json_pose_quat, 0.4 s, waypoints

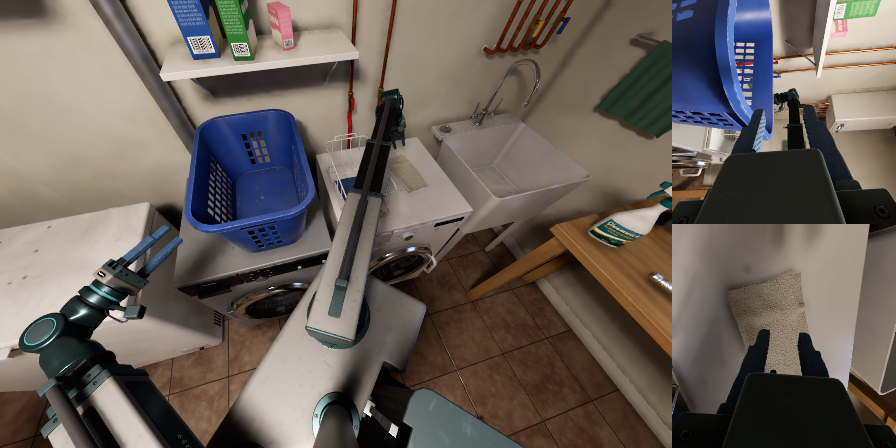R 184 -995 122, -28 -25 -93, -76 -53 37, 30. L 472 -106 335, 4 -100 -4, 1 -4 100, 40. Camera -4 -64 793, 28 -48 -83, -87 -50 0
{"right": {"position": [0.184, -0.995, 0.122], "rotation": [0.180, 0.872, -0.450, -0.066], "gripper": 0.030}, "left": {"position": [0.472, -0.106, 0.335], "rotation": [0.694, 0.719, 0.017, 0.013], "gripper": 0.040}}

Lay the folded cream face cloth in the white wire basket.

{"right": {"position": [0.133, -0.976, 0.113], "rotation": [0.133, 0.763, -0.631, -0.031], "gripper": 0.048}}
